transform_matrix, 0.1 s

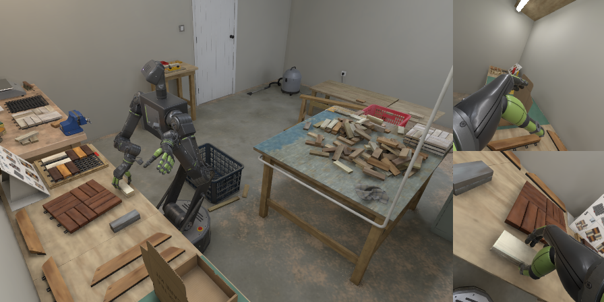R 378 69 44, 1 0 -100, 100 1 1, 47, tips 15 17 124, 23 80 125, 6 80 125, -10 40 65, -21 40 59. L 391 503 412, 92 20 -35, 8 -94 -34, 96, tips 15 12 123, 21 -106 124, 4 -106 125, -13 -107 122, -28 -104 102. Base. Camera 846 1437 1126, -58 -61 -54, -73 68 1
right matrix: -0.014 1.000 0.006 0.378 1.000 0.014 -0.004 0.069 -0.004 0.006 -1.000 0.044; gripper: 0.047; thumb: 0.015 0.017 0.124; index: 0.023 0.080 0.125; middle: 0.006 0.080 0.125; ring: -0.010 0.040 0.065; little: -0.021 0.040 0.059
left matrix: 0.393 0.078 0.916 0.391 -0.286 -0.936 0.203 0.503 0.874 -0.342 -0.346 0.412; gripper: 0.096; thumb: 0.015 0.012 0.123; index: 0.021 -0.106 0.124; middle: 0.004 -0.106 0.125; ring: -0.013 -0.107 0.122; little: -0.028 -0.104 0.102
base: 0.000 0.000 0.000

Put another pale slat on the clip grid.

right matrix: -0.014 1.000 0.008 0.378 1.000 0.014 -0.001 0.070 -0.001 0.008 -1.000 0.040; gripper: 0.052; thumb: 0.015 0.013 0.124; middle: 0.006 0.079 0.125; ring: -0.010 0.040 0.066
left matrix: 0.393 0.078 0.916 0.391 -0.287 -0.936 0.203 0.501 0.874 -0.343 -0.345 0.413
